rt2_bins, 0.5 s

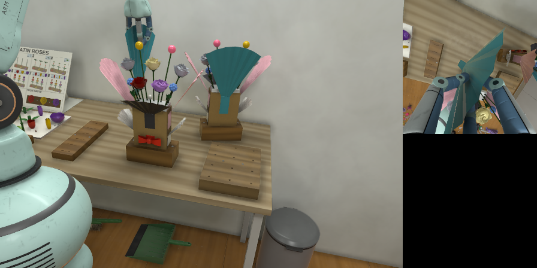R 275 -485 344, 10 -12 -99, -82 -58 -1, 0, tips 0 -10 146, 6 4 146, -6 4 146. Base. Camera -741 -53 570, 72 -51 -47, -55 -83 7

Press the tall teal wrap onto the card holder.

0 110 114 131 129 146 57 255 128 128 128 128 128 128 128 128 128 128 128 128
